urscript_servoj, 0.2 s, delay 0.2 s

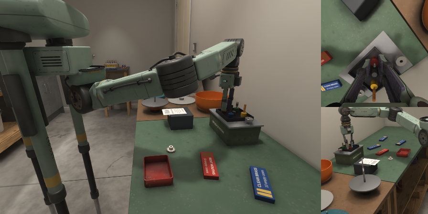R joints 39 105 -82 84 -76 99 -89, 784 40 128, 0 0 -100, 70 72 -1, 20. Torso joints 616. Base. Camera 431 -610 382, 9 93 -35, 99 -10 -2
servoj([0.6894, 1.8266, -1.4350, 1.4678, -1.3271, 1.7329, -1.5530])
rq_move(213)
set_torso([0.616])
set_base([0.000, 0.000, 0.0000])

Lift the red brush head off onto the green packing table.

servoj([0.8120, 1.8662, -1.3503, 1.6377, -1.2571, 1.7632, -1.4800])
rq_move(255)
set_base([0.000, 0.000, -0.0001])
